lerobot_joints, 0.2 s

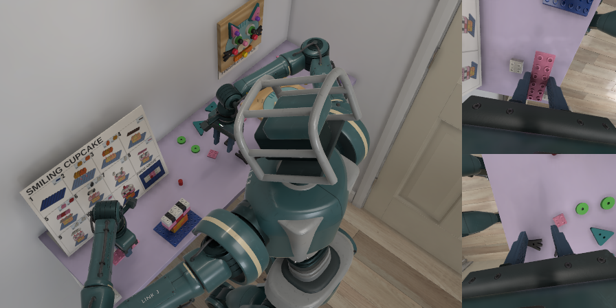R joints 93 46 -101 118 -89 74 -23, 387 -130 117, -1 14 -99, 100 9 1, 43. L joints 62 77 -70 123 81 -88 -43, 355 330 100, 0 0 -100, -100 -4 0, 31. Torso joints 383. Base. Camera -244 543 1322, 39 -44 -81, -74 -67 0
{"right_j1.pos": 93.2, "right_j2.pos": 45.5, "right_j3.pos": -100.7, "right_j4.pos": 118.2, "right_j5.pos": -89.1, "right_j6.pos": 74.0, "right_j7.pos": -23.2, "right_grip.pos": 40, "left_j1.pos": 62.4, "left_j2.pos": 77.3, "left_j3.pos": -69.8, "left_j4.pos": 123.0, "left_j5.pos": 81.4, "left_j6.pos": -87.7, "left_j7.pos": -42.7, "left_grip.pos": 28, "t1.pos": 383.2, "forward.pos": 0.0, "left.pos": 0.0, "turn_left.pos": 0.0}

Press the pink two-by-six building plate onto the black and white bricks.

{"right_j1.pos": 94.5, "right_j2.pos": 52.9, "right_j3.pos": -101.8, "right_j4.pos": 116.7, "right_j5.pos": -89.6, "right_j6.pos": 78.7, "right_j7.pos": -32.7, "right_grip.pos": 40, "left_j1.pos": 65.1, "left_j2.pos": 69.5, "left_j3.pos": -68.0, "left_j4.pos": 127.3, "left_j5.pos": 82.8, "left_j6.pos": -94.2, "left_j7.pos": -31.6, "left_grip.pos": 1, "t1.pos": 383.2, "forward.pos": 0.0, "left.pos": -0.1, "turn_left.pos": 0.0}
